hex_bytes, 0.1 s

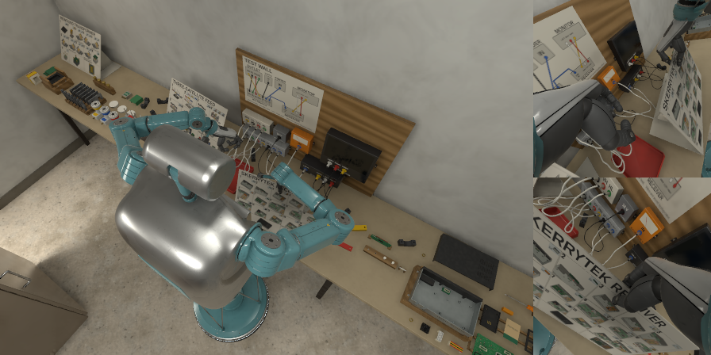R 71 1164 674, -11 97 -23, 41 25 88, 0, tips 15 39 124, 21 50 126, 3 51 125. L -151 1081 832, 10 96 -24, -91 -1 -41, 10, tips 17 -29 107, 18 -65 108, 6 -43 74. Base. Camera 1418, 0 84 54, 100 -1 0

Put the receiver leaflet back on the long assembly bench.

7FF81E805800800800FFF800800800800800800800800800800800800800800800E53800800800800800800800800800800800800
